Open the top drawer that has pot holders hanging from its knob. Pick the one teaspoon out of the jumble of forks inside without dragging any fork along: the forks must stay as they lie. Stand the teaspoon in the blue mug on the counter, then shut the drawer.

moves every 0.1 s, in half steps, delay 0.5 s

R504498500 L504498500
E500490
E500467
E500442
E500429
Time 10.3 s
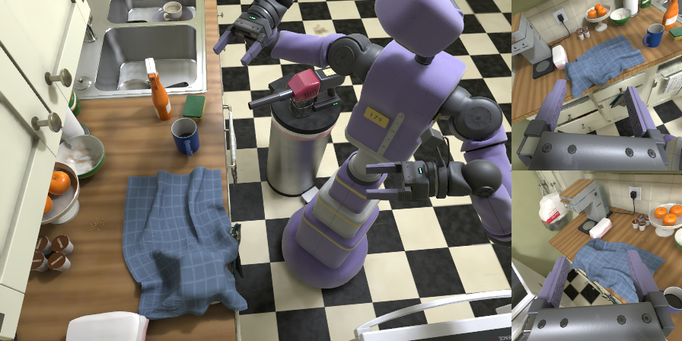C559 R490630395442525422424517562068e513668456 L557648333406531513524536590068e638675321

E500438
hold
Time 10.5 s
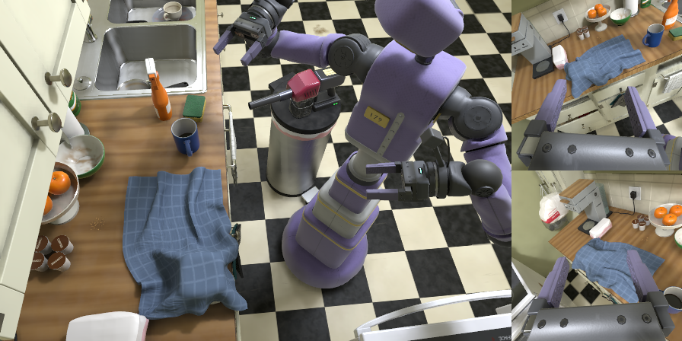C559 R490629395442525422424517562068e513668456 L557648333406531513524536590068e638674321

hold
hold
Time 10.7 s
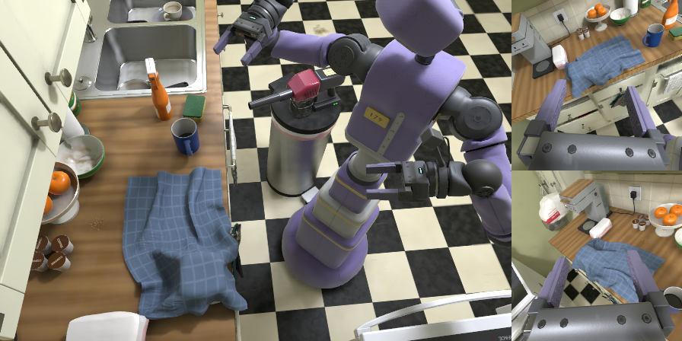C559 R490629395442525422424517562068e513668456 L557648333406531513524536590068e638674321

hold
hold
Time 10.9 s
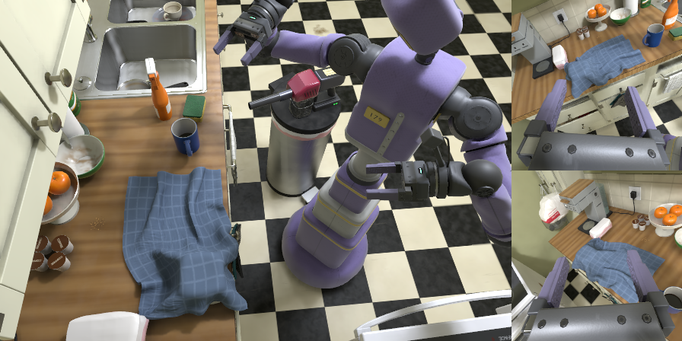C559 R490629395442525422424517562068e513668456 L557648333406531513524536590068e638674321

hold
hold
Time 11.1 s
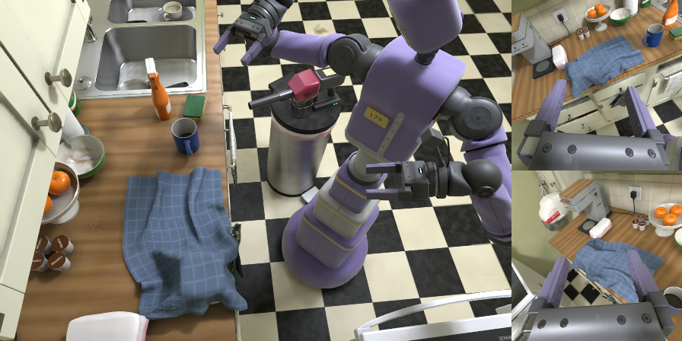C559 R490629395442525422424517562068e513668456 L557648333406531513524536590068e638674321

R504502502 L504502500
R504508502e500510498 L504508500e500508500
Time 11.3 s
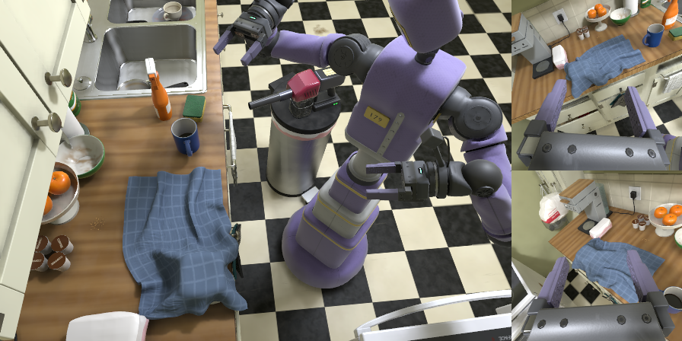C559 R490629395442525422424517562068e513668456 L557648333406531513524536590068e638674321

R504516500e498518498 L502518500e500516498
R502526500e498526498 L502528500e500526496
R502536500e498536498 L504536500e500536496
R504544500e499544496 L504542500e500542498
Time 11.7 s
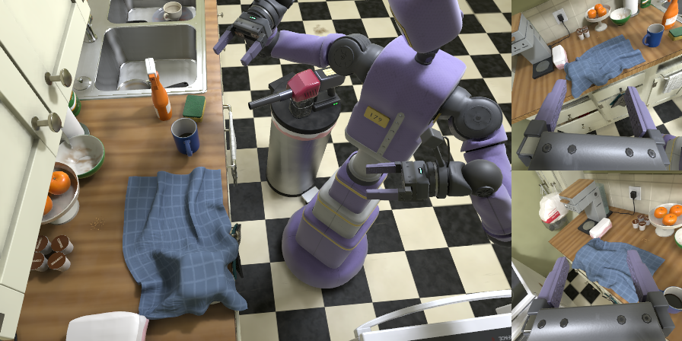C559 R490630395442525422424517562068e513668456 L557648333406531513524536590068e638675321

R504550500e499554492 L504550500e504546500
R504548500e499552492 L504550500e504546500
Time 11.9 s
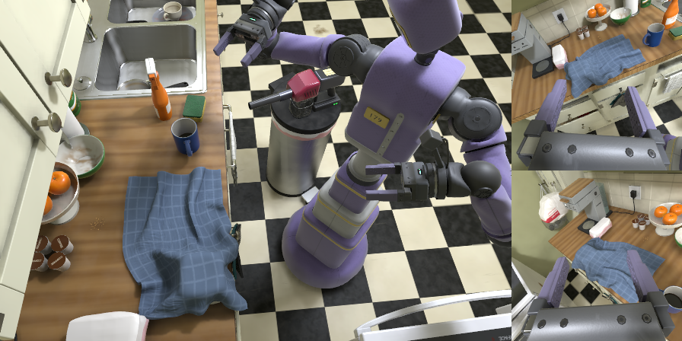C559 R490632395442525422424517562068e513670455 L557650333406531513524536590068e639676321

R504542500e499544496 L504542500e500542498
R504538502e498538498 L502538502e499538496
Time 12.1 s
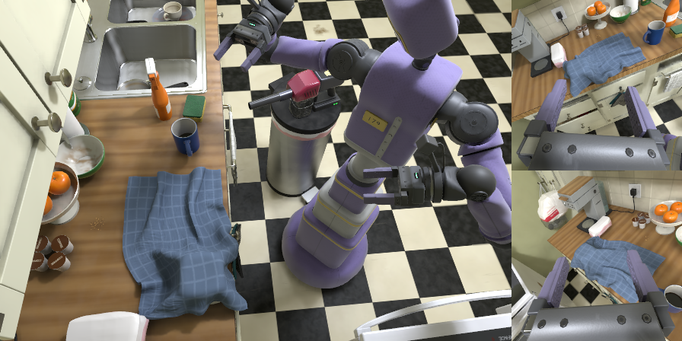C559 R490636395442525422424517562068e513675455 L557654333406531513524536590068e639680321

R502540502e496540498 L502540502e499540496
R502540500e496542498 L504542500e499542496
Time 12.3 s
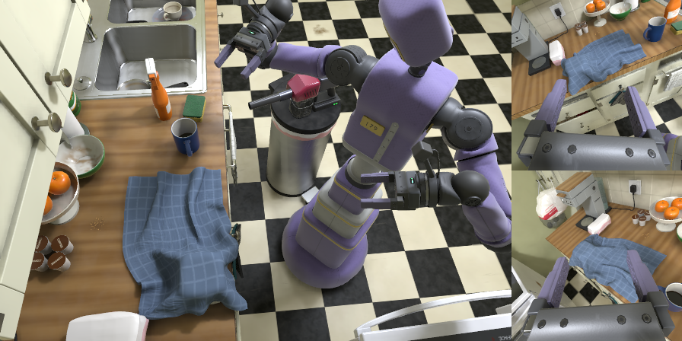C559 R490642395442525422424517562068e513681454 L557660332406531513524536590068e640685321

R504540500e496542498 L504542500e497544496
R504544500e497546496 L504544500e498546498
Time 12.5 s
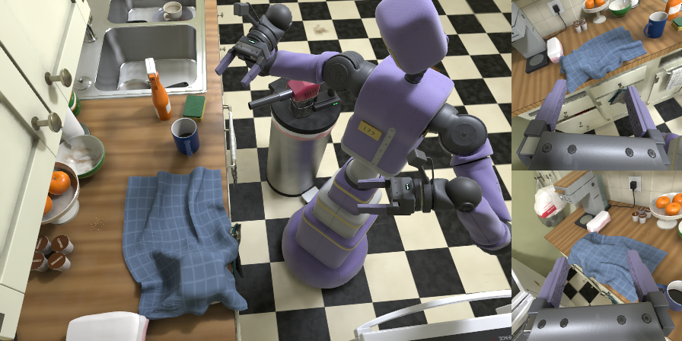C559 R490647395442525422424517562068e512686453 L557665332406531513524536590068e640690321

R504542500e498544498 L504542500e496544498
R504540500e498542498 L502540500e496542498
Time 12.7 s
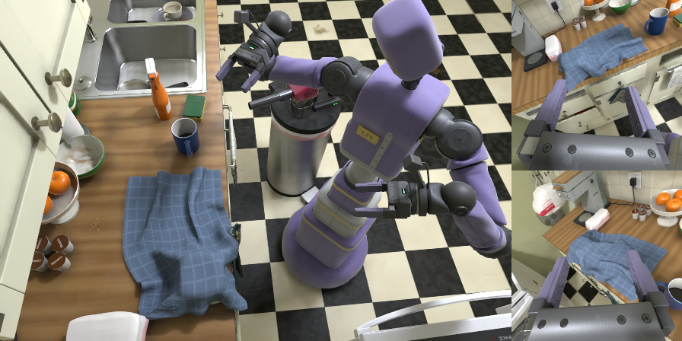C559 R490651395442525422424517562068e512691453 L556669333406531513524536590068e640694320

R504538502e497538496 L502538502e497538496
R502538502e497540496 L504540502e499540496
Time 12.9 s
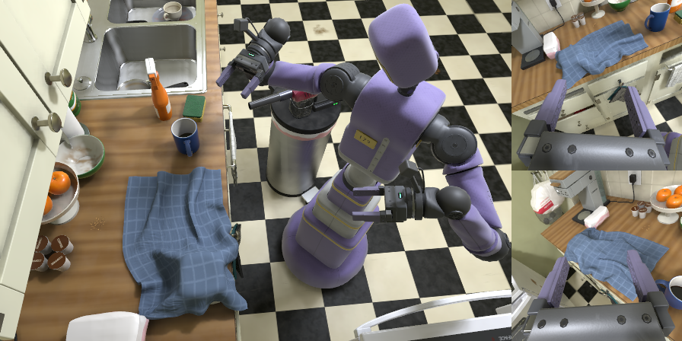C559 R490656395442525422424517562068e512695453 L557674332406531513524536590068e640699320

R502540500e496540498 L504540500e499540496
R504542500e497542496 L502540500e497542496
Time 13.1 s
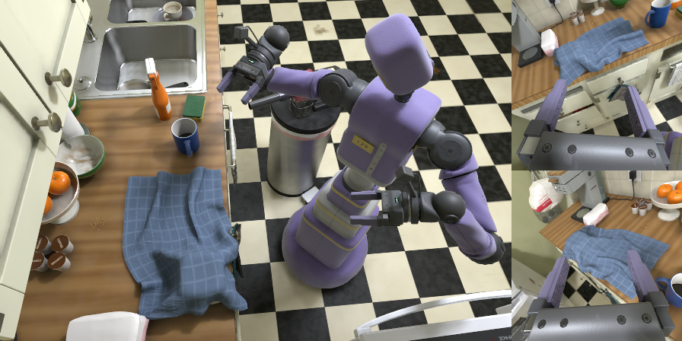C559 R490661395442525422424517562068e511700452 L557679332406531513524536590068e641704320

R504540502e496540498 L502540500e495542495
R502540502e497540496 L504542500e497544496
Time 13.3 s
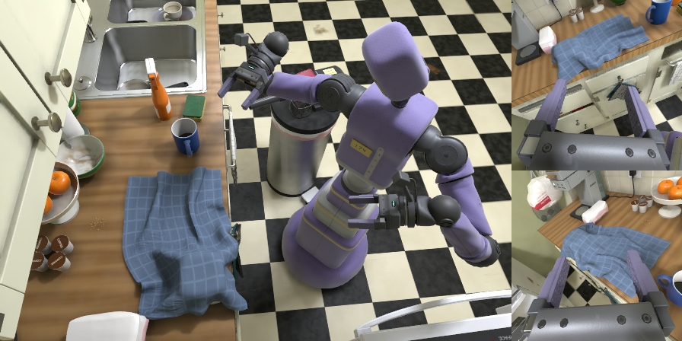C559 R490665395442525422424517562068e511705452 L556684332406531513524536590068e640708319

R502540500e497542496 L504542502e499544496
R504540500e497540496 L504540502e499540496
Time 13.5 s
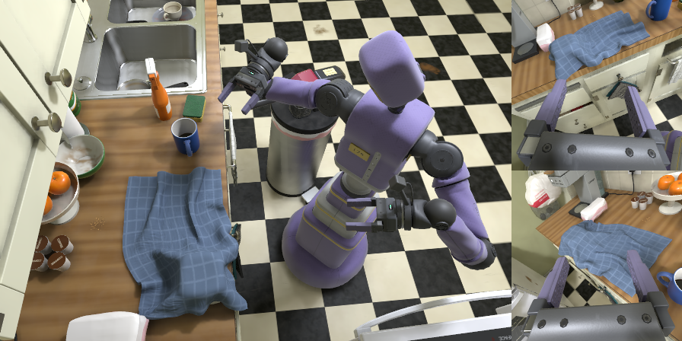C559 R490670395442525422424517562068e511710452 L557688332406531513524536590068e641712319

R504538502e497538496 L504536500e497540494
R504532502e494532499 L504532500e493538491
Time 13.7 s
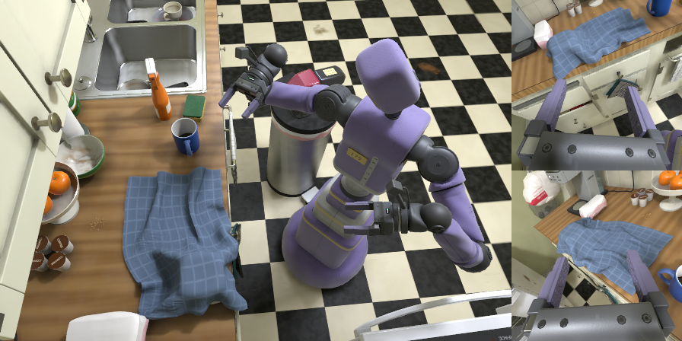C559 R490675395442525422424517562068e510715451 L556693332406531513524536590068e640717318

R504522502e496522501 L504522502e491530491
R504512502 L504512502e495516495
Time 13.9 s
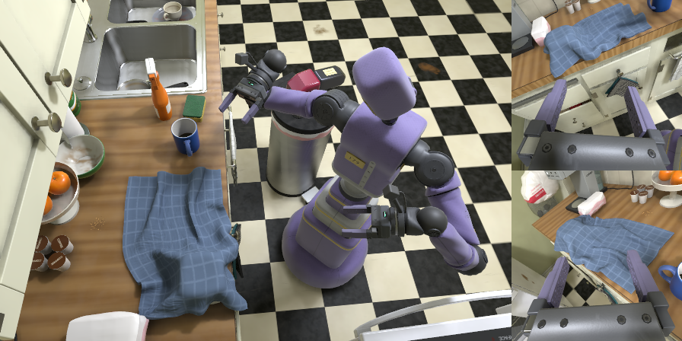C559 R490679395442525422424517562068e510719451 L557698332406531513524536590068e641722318

hold
hold
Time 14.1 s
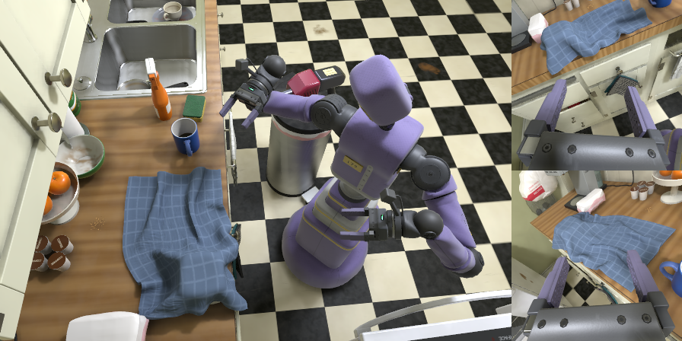C559 R490684395442525422424517562068e510724450 L557702332406531513524536590068e640726317

R504500500
hold
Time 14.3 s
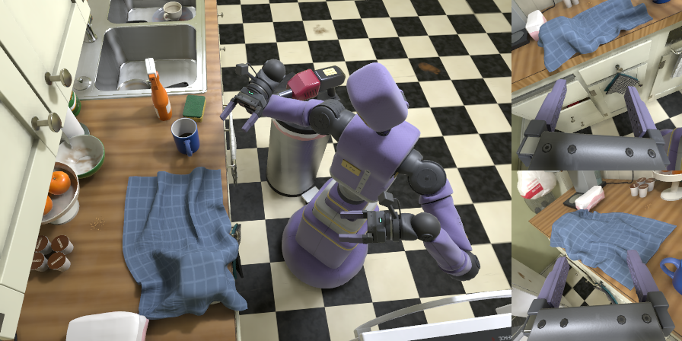C559 R490687395442525422424517562068e509726450 L557705333406531513524536590068e640729316

L502500500
L498504500
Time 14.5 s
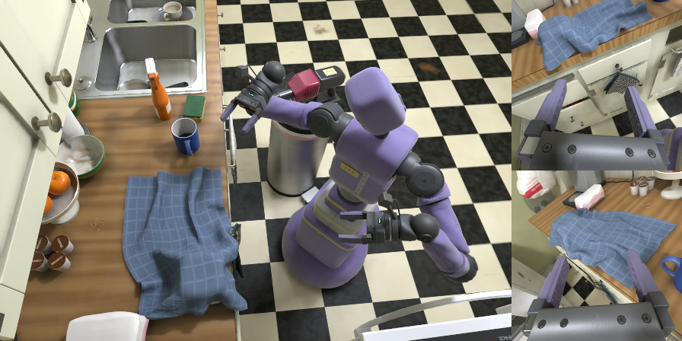C559 R490687396442525422424517562068e509727451 L557705333406531513524536590068e640730316

L486516500504504499500
L471532502507508495500
L455552504511512493500
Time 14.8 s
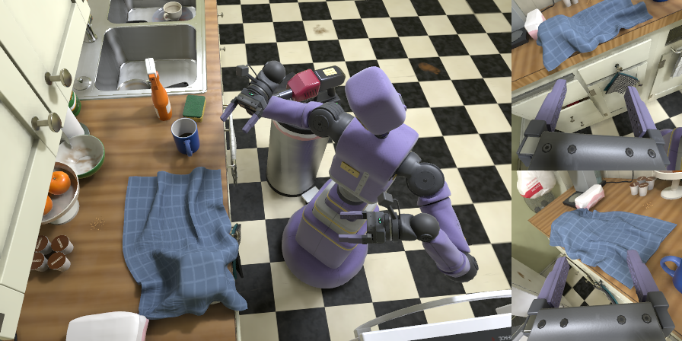C559 R490687395442525422424517562068e509727450 L557705333406531513524536590068e640730316

L445564503513516492500
L443570507513516492500
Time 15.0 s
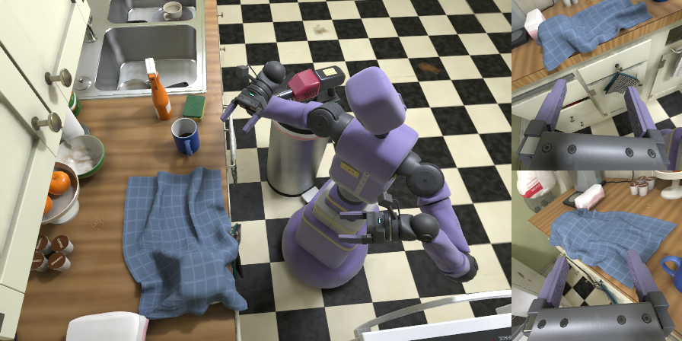C559 R490687395442525422424517562068e509727450 L556705333406531513524536590068e640730316

L442572513513514492500
L441574517511512493500
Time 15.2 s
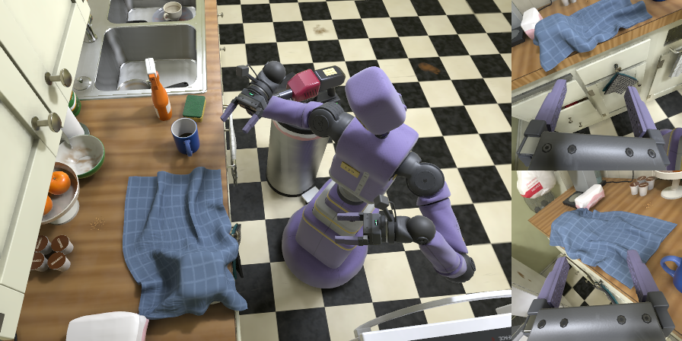C559 R490687395442525422424517562068e509727450 L553709333407532516528533590068e637732316

L443576521511508495500
L449576524508502497500
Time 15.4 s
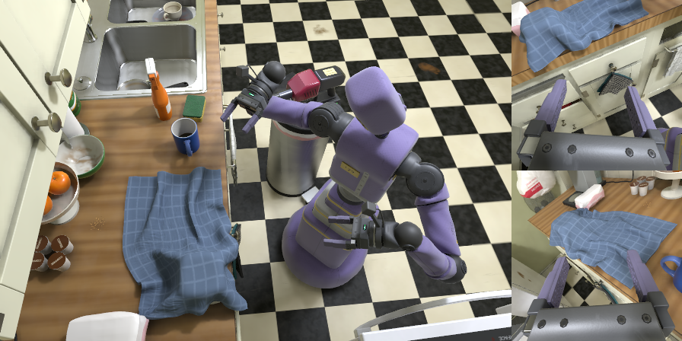C559 R490687395442525422424517562068e509727450 L547716333409534524534528590068e632736317

L450576526506498497500
R504498500 L450576528504496499500
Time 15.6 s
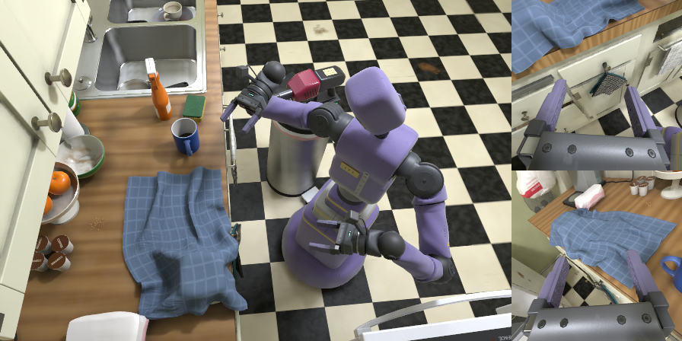C559 R490687395442525422424517562068e509727450 L540724334412536531540522589068e627740318

L450576528504492499500
L450578528504488499500
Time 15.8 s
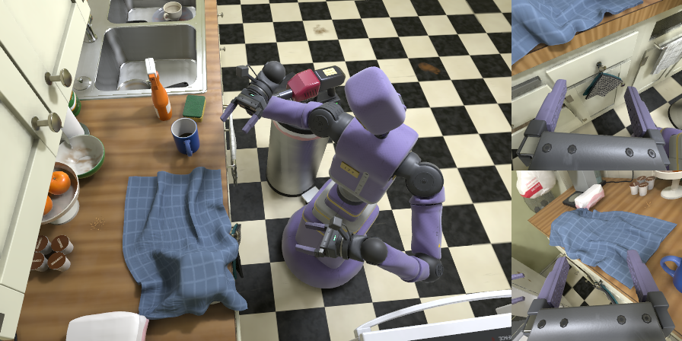C559 R490687396442525422424517562068e509727450 L533732336414536535543518588068e622745321

L452578526504486497500
L452578526505484495500
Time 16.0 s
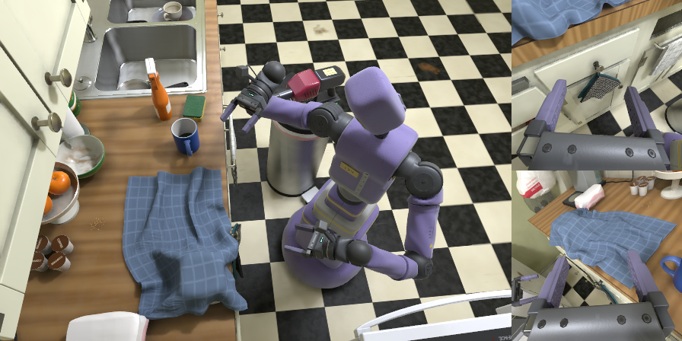C559 R490687396442525422424517562068e509727450 L527741339414536536543515589068e618749324

L452574528505482493500
L456570529507482489500
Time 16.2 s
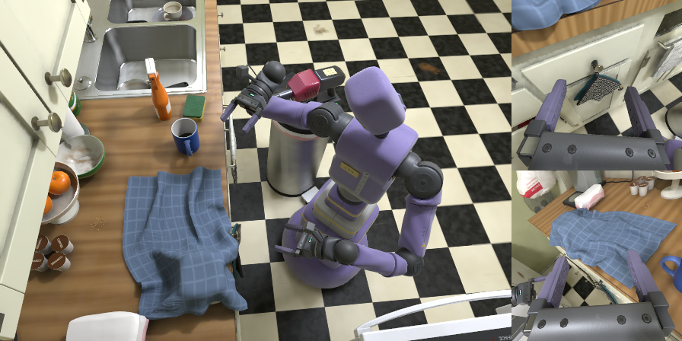C559 R490687396442525422424517562068e509727451 L521749342413536534541513590068e615753327

L462562528509484489500
L473546523507488491500
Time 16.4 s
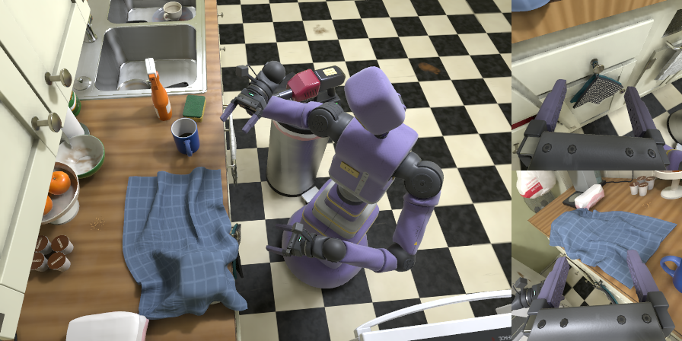C559 R490687396442525422424517562068e509727451 L515758345412536531537511592068e611756332

L486530516505490493500
L495512507
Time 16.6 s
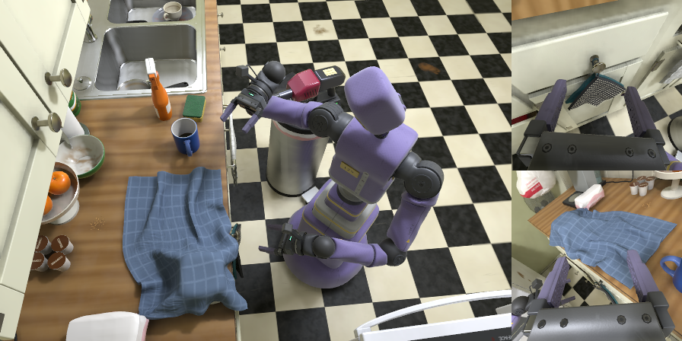C559 R490687396442525422424517562068e509727451 L510766348411538526531508595068e607759337

hold
hold
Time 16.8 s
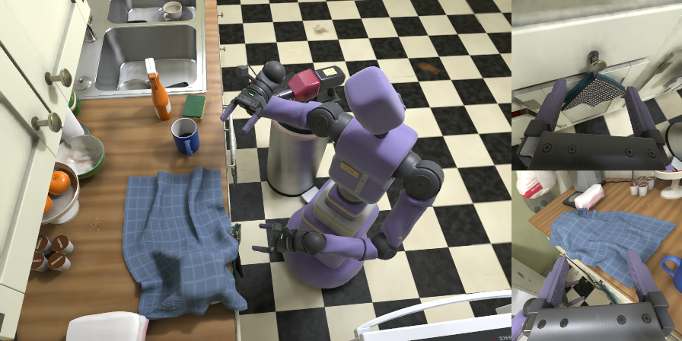C559 R490687396442525422424517562068e509727451 L505773351412541522526503596068e603761342

hold
hold
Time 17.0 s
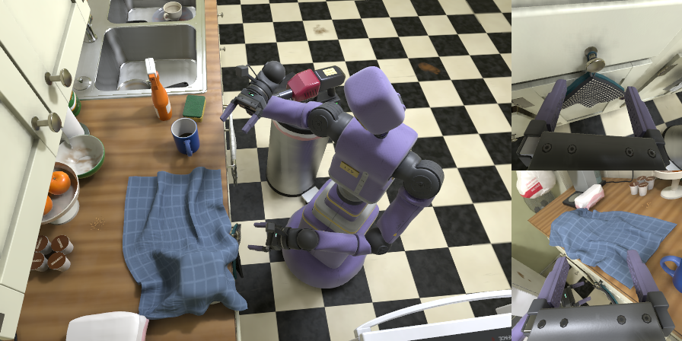C559 R490687396442525422424517562068e509727451 L503777353412543520523501597068e601762346

L504498500
L506498501
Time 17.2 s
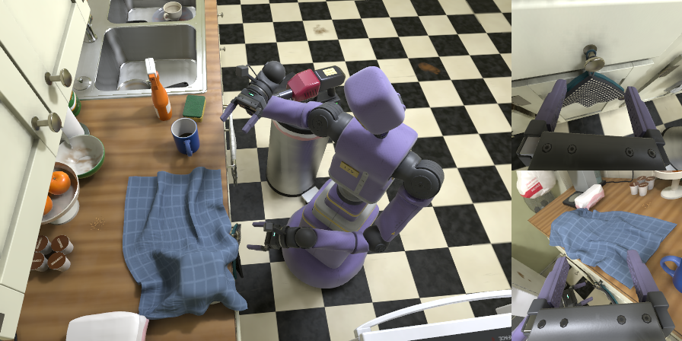C559 R490687395442525422424517562068e509727451 L503777353412544520522500598068e600762346

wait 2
L488502502500500500491
L473508505502500500480
L465510506
